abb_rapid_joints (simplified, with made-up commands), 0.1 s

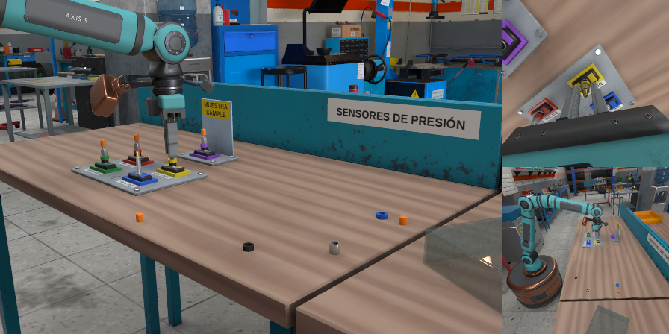R joints -15 17 87 0 76 -162, 794 198 60, 0 0 -100, -5 -100 0, 21. Camera 543 -873 296, 36 90 -25, 92 -38 -2
MoveAbsJ [-15.2,16.6,87.5,-0.2,75.7,-161.9], v10, fine, tool0;
g_MoveTo 21.1;

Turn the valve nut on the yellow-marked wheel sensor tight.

MoveAbsJ [-15.1,16.6,87.4,-0.2,75.8,-162.0], v10, fine, tool0;
g_MoveTo 0.1;
